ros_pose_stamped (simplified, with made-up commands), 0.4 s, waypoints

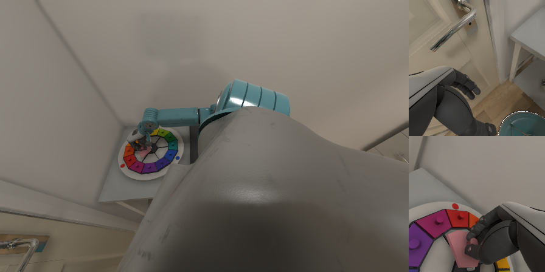R 466 -343 96, -1 -1 -100, 98 22 -1, 5, tips 16 35 124, 24 55 125, 7 55 125. L 312 108 172, -37 -30 -88, -87 -22 44, 60, tips 15 -9 124, 21 -84 125, 4 -84 125. Base. Head -73 52. Camera 57 -72 672, 18 -59 -78, -96 -29 0
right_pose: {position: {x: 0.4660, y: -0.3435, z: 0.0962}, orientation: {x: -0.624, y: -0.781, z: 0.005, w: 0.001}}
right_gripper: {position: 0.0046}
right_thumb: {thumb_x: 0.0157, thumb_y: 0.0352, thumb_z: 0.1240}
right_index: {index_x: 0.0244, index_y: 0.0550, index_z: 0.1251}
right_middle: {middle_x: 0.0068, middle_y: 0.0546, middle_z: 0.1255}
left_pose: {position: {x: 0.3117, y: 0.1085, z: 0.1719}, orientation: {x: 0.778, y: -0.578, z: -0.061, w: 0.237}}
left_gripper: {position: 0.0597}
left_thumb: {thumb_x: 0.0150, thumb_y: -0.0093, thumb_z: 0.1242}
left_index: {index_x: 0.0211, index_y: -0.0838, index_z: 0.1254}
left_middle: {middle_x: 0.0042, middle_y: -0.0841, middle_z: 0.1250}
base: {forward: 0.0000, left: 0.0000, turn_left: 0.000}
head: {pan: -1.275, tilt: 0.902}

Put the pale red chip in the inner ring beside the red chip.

right_pose: {position: {x: 0.5003, y: -0.3329, z: 0.0619}, orientation: {x: -0.557, y: -0.830, z: -0.001, w: 0.001}}
right_gripper: {position: 0.0000}
right_thumb: {thumb_x: 0.0158, thumb_y: 0.0444, thumb_z: 0.1211}
right_index: {index_x: 0.0231, index_y: 0.0503, index_z: 0.1233}
right_middle: {middle_x: 0.0063, middle_y: 0.0501, middle_z: 0.1233}
left_pose: {position: {x: 0.3117, y: 0.1086, z: 0.1719}, orientation: {x: 0.778, y: -0.578, z: -0.061, w: 0.237}}
left_gripper: {position: 0.0600}
left_thumb: {thumb_x: 0.0149, thumb_y: -0.0091, thumb_z: 0.1240}
left_index: {index_x: 0.0211, index_y: -0.0841, index_z: 0.1254}
left_middle: {middle_x: 0.0042, middle_y: -0.0841, middle_z: 0.1249}
